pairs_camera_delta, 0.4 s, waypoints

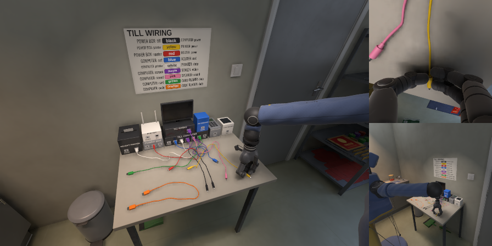R 349 288 841, 8 89 45, 83 -30 47, 3, tips 0 -15 158, 15 9 160, -15 12 160. Base. Head -17 32. Camera 1501, 0 -84 -54

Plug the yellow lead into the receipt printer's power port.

position x=+1 y=-24 z=-8 rotation rx=+0.5 ry=+3.8 rz=+2.4 grip=-3 thumb thumb_x=+0 thumb_y=+4 thumb_z=-2 index index_x=+0 index_y=-4 index_z=-2 middle middle_x=+0 middle_y=-4 middle_z=-2 | base forward=+0 left=+0 turn_left=+0.0
